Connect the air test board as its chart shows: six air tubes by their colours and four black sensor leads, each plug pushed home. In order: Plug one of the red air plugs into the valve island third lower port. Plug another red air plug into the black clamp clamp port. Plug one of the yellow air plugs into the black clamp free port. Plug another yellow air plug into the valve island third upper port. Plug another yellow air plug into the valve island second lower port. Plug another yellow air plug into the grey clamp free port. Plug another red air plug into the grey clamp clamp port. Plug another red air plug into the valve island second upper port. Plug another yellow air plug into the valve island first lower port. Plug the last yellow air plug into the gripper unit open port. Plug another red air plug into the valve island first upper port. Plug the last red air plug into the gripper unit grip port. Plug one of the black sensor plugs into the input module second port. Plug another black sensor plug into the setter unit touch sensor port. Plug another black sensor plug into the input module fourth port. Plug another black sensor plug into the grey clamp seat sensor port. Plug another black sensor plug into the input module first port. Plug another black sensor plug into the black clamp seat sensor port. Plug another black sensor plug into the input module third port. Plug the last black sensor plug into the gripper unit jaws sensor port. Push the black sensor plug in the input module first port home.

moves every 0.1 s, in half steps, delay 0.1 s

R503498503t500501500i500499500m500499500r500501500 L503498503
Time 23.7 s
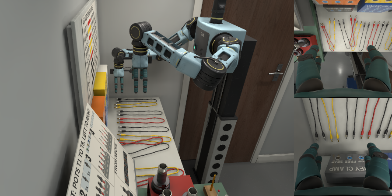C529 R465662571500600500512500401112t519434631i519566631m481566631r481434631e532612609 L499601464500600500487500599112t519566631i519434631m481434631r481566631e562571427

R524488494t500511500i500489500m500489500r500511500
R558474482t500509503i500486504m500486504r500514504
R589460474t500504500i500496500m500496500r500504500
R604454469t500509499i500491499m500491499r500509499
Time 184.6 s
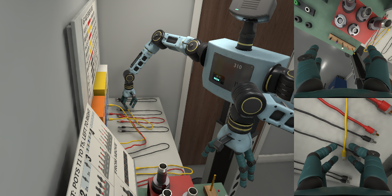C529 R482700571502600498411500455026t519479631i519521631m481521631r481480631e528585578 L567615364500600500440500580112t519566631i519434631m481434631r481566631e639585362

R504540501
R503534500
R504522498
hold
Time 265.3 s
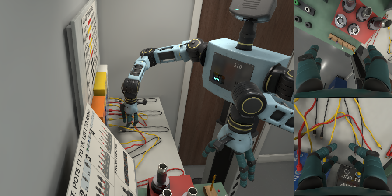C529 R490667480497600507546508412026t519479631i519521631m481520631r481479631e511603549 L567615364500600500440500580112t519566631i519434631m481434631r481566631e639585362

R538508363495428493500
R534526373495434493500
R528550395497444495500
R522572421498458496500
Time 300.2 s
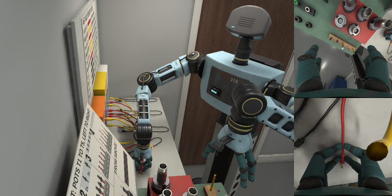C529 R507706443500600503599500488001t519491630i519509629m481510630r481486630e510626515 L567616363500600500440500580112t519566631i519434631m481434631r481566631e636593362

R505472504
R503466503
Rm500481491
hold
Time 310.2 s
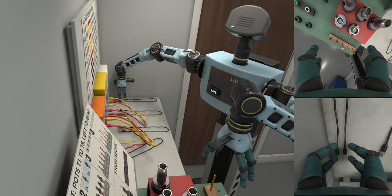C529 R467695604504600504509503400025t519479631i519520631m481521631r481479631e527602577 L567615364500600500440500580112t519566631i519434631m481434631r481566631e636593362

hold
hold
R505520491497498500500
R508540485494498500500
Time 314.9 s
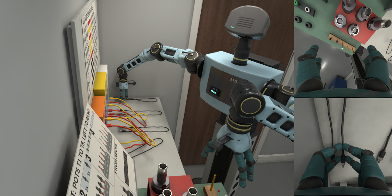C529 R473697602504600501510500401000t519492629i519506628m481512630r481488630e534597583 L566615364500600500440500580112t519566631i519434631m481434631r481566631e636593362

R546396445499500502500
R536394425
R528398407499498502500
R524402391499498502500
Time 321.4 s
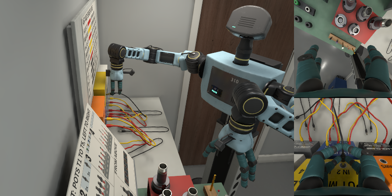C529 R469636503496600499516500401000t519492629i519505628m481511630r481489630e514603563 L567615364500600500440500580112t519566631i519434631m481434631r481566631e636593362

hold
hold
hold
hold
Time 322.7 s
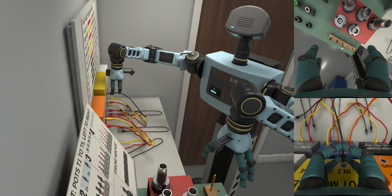C529 R469635504496600499516500401000t519492629i519505628m481512630r481489630e515603564 L567615364500600500440500580112t519566631i519434631m481434631r481566631e636593362

R492500501
R492500501500502500500
hold
R496500502
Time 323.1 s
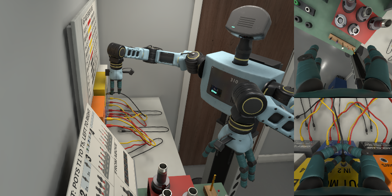C529 R468635504496600499516500401000t519492629i519505628m481512630r481489630e514603563 L567615364500600500440500580112t519566631i519434631m481434631r481566631e636593362

hold
hold
hold
Rt499511495i500483491m500478489r500521489
R493502502i500482490m500477488r500522488
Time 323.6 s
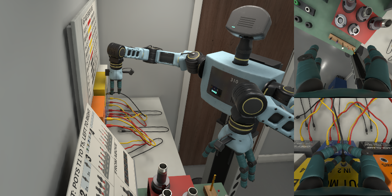C529 R468635504496600499515500401000t519492629i519505628m481512630r481489630e514603563 L567615364500600500440500580112t519566631i519434631m481434631r481566631e636593362

R490502502r500523488
R486502501i500483491r500521489
R482502500t500507497i500489495m500483493r500515493
R479504500t500503499i500495498m500490496r500509496
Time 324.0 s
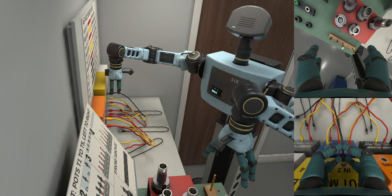C529 R467635504496600499515500401000t519492629i519505628m481511630r481491630e514603562 L567615364500600500440500580112t519566631i519434631m481434631r481566631e636593362

R480504501t500501500i500498499m500497499r500501500
R483504501
R487504502
R503498503r500501500
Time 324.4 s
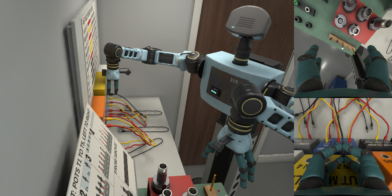C529 R464635503496600499515500401000t519492629i519505629m481508629r481495628e512604560 L567615363500600500440500580112t519566631i519434631m481434631r481566631e636593362

R506500505500500500500
R505500504t500502499
hold
Rt500502500
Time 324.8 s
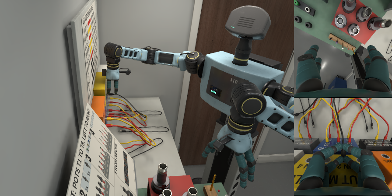C529 R464635503496600499515500401000t519492630i519505629m481508629r481494628e513604560 L567615364500600500440500580112t519566631i519434631m481434631r481566631e636593362

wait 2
R509500502
R513500503t500497500i500503501m500501500r500496501
R513500503t500491501i500511502m500508502r500489502
Rt500488501i500515502m500512502r500486502
Rm500513502r500488502
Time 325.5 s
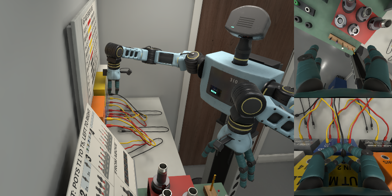C529 R465635504495600499515500401002t519489630i519508629m481509629r481491629e513604561 L567615364500600500440500580112t519566631i519434631m481434631r481566631e636593362

Rm500510501
Rm500504500
hold
Rm500499500
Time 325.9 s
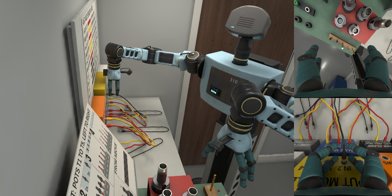C529 R465635504496600499515500401025t519480631i519521631m481521631r481480631e513604561 L567615364500600500440500580112t519566631i519434631m481434631r481566631e636593362

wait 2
R504500501
R506502502
R509506502499500504500
R510512501498500509500
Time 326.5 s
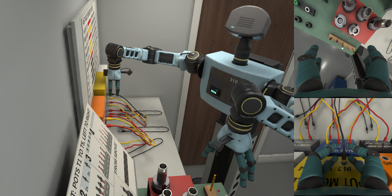C529 R466636504496600499515500401025t519480631i519521631m481521631r481480631e513604562 L567615364500600500440500580112t519566631i519434631m481434631r481566631e636593362

R511516499498500511500
R514518499499500513500t500505500i500496500m500495500r500505500
hold
Ri500496500m500495500r500505500
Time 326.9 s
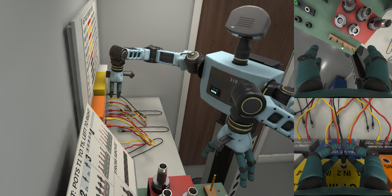C529 R467639504488599499515500401019t519483631i519519631m481518631r481482631e516603566 L567615364500600500440500580112t519566631i519434631m481434631r481566631e636593362

Rt500505500i500496500m500495500r500505500
Rt500505500i500496500m500495500r500505500
Ri500496500m500495500r500505500
Rt500505500i500496500m500500499r500505500
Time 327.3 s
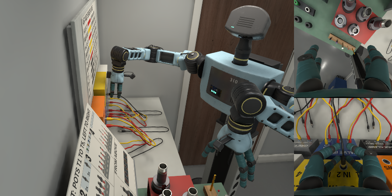C529 R468639503488599498515500401011t519488631i519515631m481514631r481487631e516603566 L567615364500600500440500580112t519566631i519434631m481434631r481566631e636593362

Rt500505500i500496500m500501500r500500499
Rt500505500i500496500r500500499
R503500500t500505500i500496500
Rt500505500i500495500
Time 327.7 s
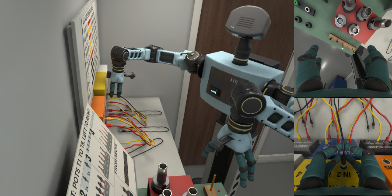C529 R468639504488599498515500401003t519492631i519511631m481515631r481487631e516603566 L567615364500600500440500580112t519566631i519434631m481434631r481566631e636593362

Rt500506500i500495500
Ri500498499m500498499
Rt500510495i500487494m500487495r500511496
Rt500517490i500475487m500476489r500522490
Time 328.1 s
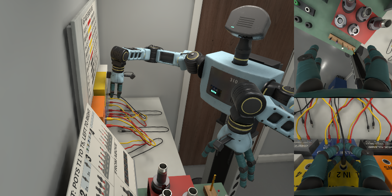C529 R468639503488599498515500401001t519495633i519512632m481515631r481487631e516603566 L567615364500600500440500580112t519566631i519434631m481434631r481566631e636593362

Rt500521487i500468481m500470484r500529484
hold
hold
Rr500526485
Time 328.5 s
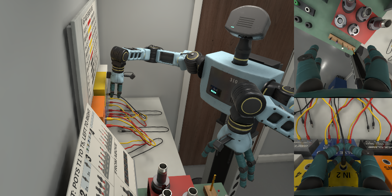C529 R468639503488599498515500401000t519495632i519511631m481513631r481490630e516603566 L567615364500600500440500580112t519566631i519434631m481434631r481566631e636593362

R503494500500502494500
R501492498502504489500
R501490498503504484500
R500490500503504484500
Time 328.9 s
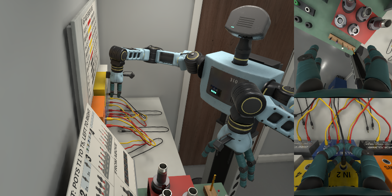C529 R468638503493600499514500401000t519495632i519511631m481513631r481490630e515603565 L567615364500600500440500580112t519566631i519434631m481434631r481566631e636593362

R500492500502502489500
hold
hold
hold
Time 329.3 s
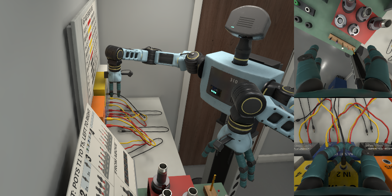C529 R468638503500600500513500401000t519495632i519511631m481513631r481490630e513604561 L567615364500600500440500580112t519566631i519434631m481434631r481566631e636593362

hold
hold
R497498500
R493498499
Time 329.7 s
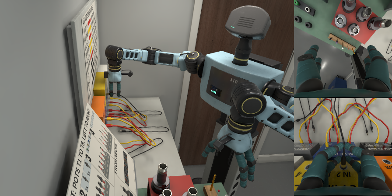C529 R468638503499600500513500401000t519495632i519511631m481513631r481490630e513604561 L567615364500600500440500580112t519566631i519434631m481434631r481566631e636593362

R490498499
R486498498
R483498498
R480498498
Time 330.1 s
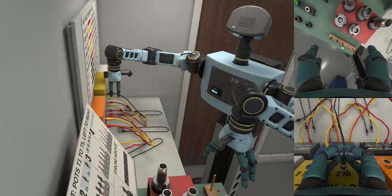C529 R467638503500600501513501401000t519495632i519511631m481513631r481490630e513605560 L568615364500600500440500580112t519566631i519434631m481434631r481566631e636593362

R477498499
R476498497
hold
R477500499
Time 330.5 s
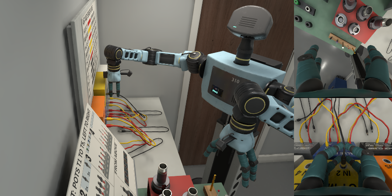C529 R467637503500600501513501401000t519495632i519511631m481512631r481490630e512605559 L568615364500600500440500580112t519566631i519434631m481434631r481566631e636593362

R494502500499500502500
R494502500
hold
hold
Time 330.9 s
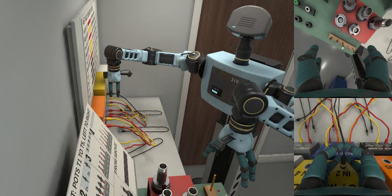C529 R467638503500600501514501401000t519495632i519511631m481512631r481490630e512605559 L567615364500600500440500580112t519566631i519434631m481434631r481566631e636593362

hold
hold
R493496499499502502500t499518489i500472484m500475486r500524487
R494496500t500505495i500486493m500487494r500511494
Rt500490498i500503498m500503499r500495499
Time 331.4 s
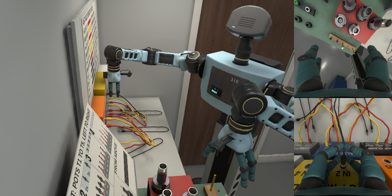C529 R467638503500600501513501401000t519495632i519511631m481512631r481490630e512605560 L567615364500600500440500580112t519566631i519434631m481434631r481566631e636593362

Rt500485500i500510500m500508501r500490501
R494496500499500502500t499485500i500513500m500509500r500489501
R500496500499500502500i500510501m500508501r500491501
R504494501497500503500t500497500i500504500m500503500r500496500
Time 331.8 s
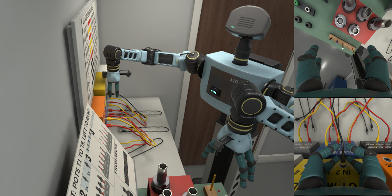C529 R465638503499600500513500401023t519480631i519519631m481519631r481481631e512605560 L566616364500600500440500580112t519566631i519434631m481434631r481566631e636593362

Rt500504500i500496500m500496500r500505500
R506496502499502502500t500504500i500496500r500505500
Rt500504500i500496500m500495500
R503500500t500504500i500496500m500495500r500505500
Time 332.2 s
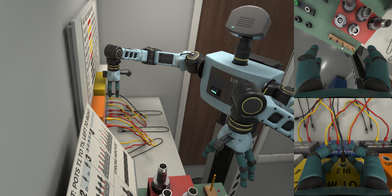C529 R466637503498600499512499401021t519481631i519518631m481518631r481482631e513605560 L567615364500600500440500580112t519566631i519434631m481434631r481566631e636593362

Rt500504500i500496500m500495500r500505500
Rt500504500i500496500m500495500r500505500
Rt500504500i500496500m500495500r500505500
Rt500504500i500496500m500501500r500500499
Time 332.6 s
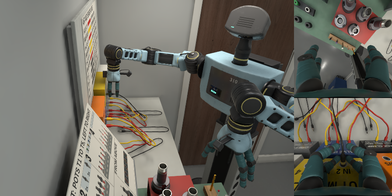C529 R466637503498600499512499401013t518485631i519514631m481514631r481486631e513605561 L567615364500600500440500580112t519566631i519434631m481434631r481566631e636593362

Rt500504500i500496500m500501499r500500499
Rt500504500i500496500
Rt500504500i500496500
Rt500505500i500496500r500499500
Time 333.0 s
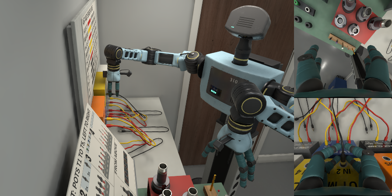C529 R466637503498600499512499401004t518490631i519510631m481515631r481486631e513605561 L567615364500600500440500580112t519566631i519434631m481434631r481566631e636593362

Rt500505500i500501500
Rt500506500
Rt500507499i500500499
Ri500498499
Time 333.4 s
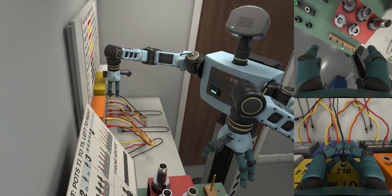C529 R466637503498600499512499401002t518494632i519512632m481515631r481485631e513605561 L567615364500600500440500580112t519566631i519434631m481434631r481566631e636593362

Rt500509495i500486494m500489496r500511496
Rt500515491i500475488m500478490r500522490
Rt500520487i500468482m500471485r500528485
Rr500525486
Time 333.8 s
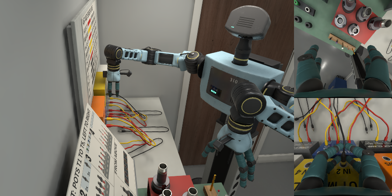C529 R466637503498600499512499401001t518494632i519511631m481514630r481489630e513605560 L567615364500600500440500580112t519566631i519434631m481434631r481566631e636593362

hold
hold
hold
hold
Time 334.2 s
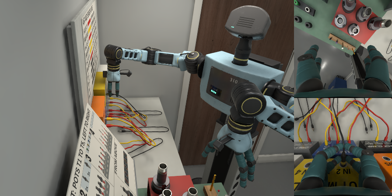C529 R466637503498600499512499401000t518494632i519510631m481513630r481489630e513605560 L567615364500600500440500580112t519566631i519434631m481434631r481566631e636593362

hold
Rt500521488
R503498503
hold
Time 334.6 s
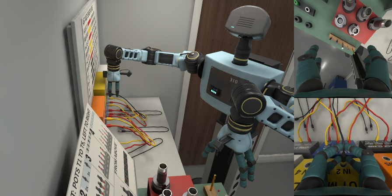C529 R466637503498600499512499401000t518494632i519510631m481513630r481489630e513605561 L567615364500600500440500580112t519566631i519434631m481434631r481566631e636593362

hold
hold
hold
R500498500
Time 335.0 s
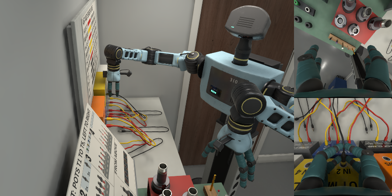C529 R466637503498600499512499401000t518494632i519510631m481513630r481489630e513605561 L567615364500600500440500580112t519566631i519434631m481434631r481566631e636593362

R497498500500500500500
R494498500
R492498501
R490500499
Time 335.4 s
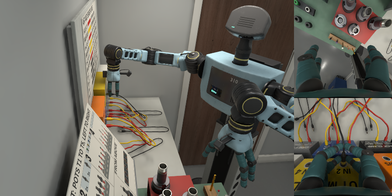C529 R466637503499600499512499401000t518494632i519510631m481513630r481489630e513605560 L567615364500600500440500580112t519566631i519434631m481434631r481566631e636593362

R486500498
R483500498
R482500500
hold
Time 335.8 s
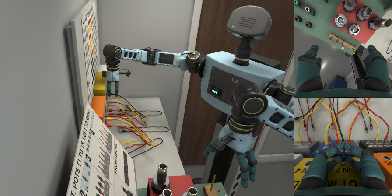C529 R464637503499600499512500401000t518494632i519510631m481513630r481489630e512605558 L567615364500600500440500580112t519566631i519434631m481434631r481566631e636593362

hold
hold
hold
hold
